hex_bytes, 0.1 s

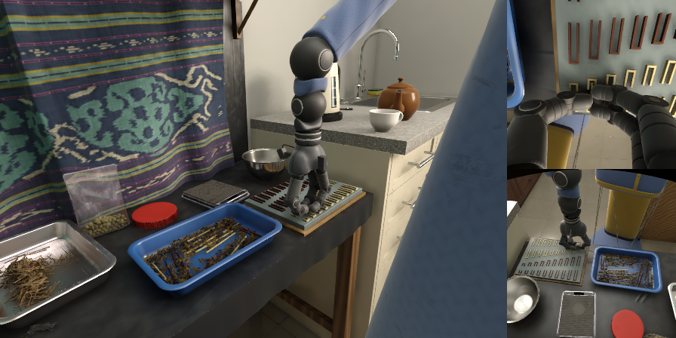R 120 354 657, 0 100 0, 72 0 70, 0, tips 0 -10 159, 15 9 161, -15 9 161. Base. Camera 385, -1 34 94, 100 4 0

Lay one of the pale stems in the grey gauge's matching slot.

800800800800800800FFF8007E680D80081A80D80081A80D800800800
